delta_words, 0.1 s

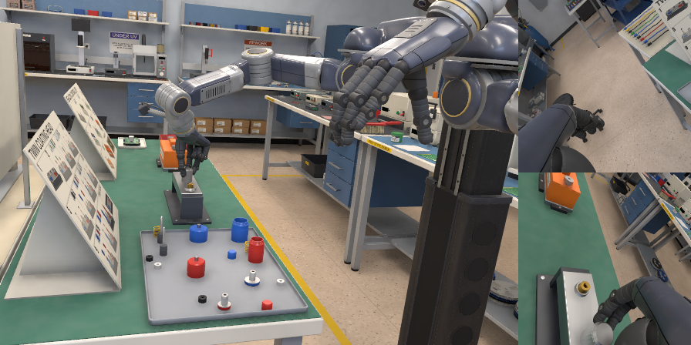R -171 346 1259, 0 100 1, 36 -1 93, 22, tips 15 27 124, 24 64 126, 6 64 125, -10 43 56, -22 42 51. L 155 88 551, 0 100 0, 96 0 27, 96, tips 15 12 123, 21 -106 124, 4 -106 125, -13 -107 122, -28 -104 102. Base. Camera 1314, 2 26 97, 100 -8 0

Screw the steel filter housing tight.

R near 1 cw 3 open 1t500499500i500501500m500501500r500500500l501499501 L away 1 tipaway 0 B500500500
